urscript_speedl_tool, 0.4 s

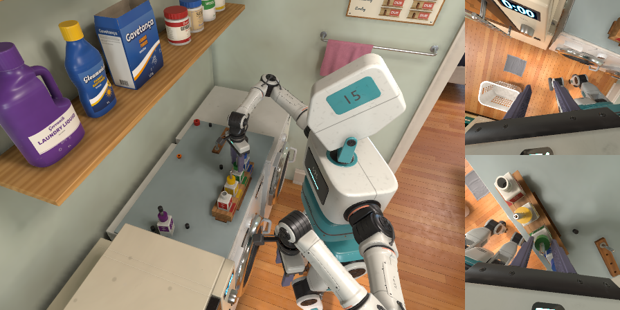R 8 971 901, 0 100 0, -48 0 88, 47. L 141 882 376, 0 100 0, -14 0 99, 60. Base. Camera 1121, -1 71 71, 100 1 0

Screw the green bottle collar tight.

speedl(in_tool([0.000, 0.001, 0.001, 0.01, 0.00, -0.57]), a=5) # right
rq_move(190) # right
speedl(in_tool([0.000, 0.000, 0.000, 0.00, 0.00, 0.00]), a=5) # left
rq_move(136) # left
set_base([0.000, 0.000, 0.000])
